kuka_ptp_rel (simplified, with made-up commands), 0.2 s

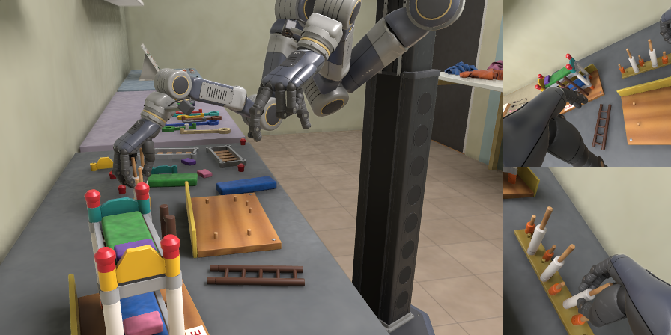R joints -5 30 -1 77 -1 -70 2, 606 -144 88, 0 0 -100, 100 8 0, 9, tips 16 36 123, 23 59 124, 6 62 125, -10 40 63, -21 39 57. L joints -62 51 67 124 -38 -98 -35, 441 162 245, 0 0 -100, -100 0 0, 96, tips 15 12 123, 24 -105 124, 6 -106 125, -10 -40 67, -21 -39 60. Torso joints 579. Base. Camera 929 761 426, -55 -78 -32, -82 58 -1

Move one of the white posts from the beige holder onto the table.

R: PTP_REL {A1 0.36, A2 0.90, A3 0.14, A4 0.89, A5 0.28, A6 -1.78, A7 -0.53}
R: GRIP(0.0)
R: SET_thumb({thumb_x -0.6, thumb_y -4.3, thumb_z 1.9})
R: SET_index({index_x -0.1, index_y 1.7, index_z 0.9})
R: SET_ring({ring_x 0.0, ring_y 0.0, ring_z -1.2})
R: SET_little({little_x 0.3, little_y 0.0, little_z -1.1})
